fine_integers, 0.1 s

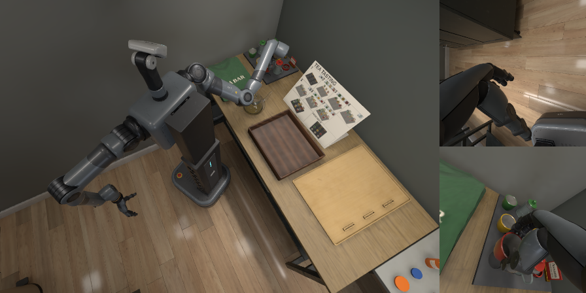R -86 -750 964, -2 1 -100, 73 -68 -2, 51, tips 16 12 123, 27 80 124, 6 79 124, -13 42 57. L 97 472 683, -15 -50 -85, 44 -80 40, 96, tips 17 13 122, 29 -106 123, 6 -107 125, -18 -107 121. Base. Camera -509 273 2000, 28 -31 -91, -79 -61 -4
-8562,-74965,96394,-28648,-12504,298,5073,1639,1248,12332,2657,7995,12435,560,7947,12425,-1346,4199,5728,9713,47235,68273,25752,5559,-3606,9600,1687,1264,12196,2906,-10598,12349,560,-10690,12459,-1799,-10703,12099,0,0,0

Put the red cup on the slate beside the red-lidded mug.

-9865,-75500,94086,-28550,-12800,301,3614,1740,2743,12162,2609,7227,12356,560,7091,12243,-1330,4163,5757,9715,47277,68258,25753,5557,-3605,9600,1684,1263,12196,2906,-10597,12349,560,-10690,12459,-1799,-10703,12099,-1,0,2
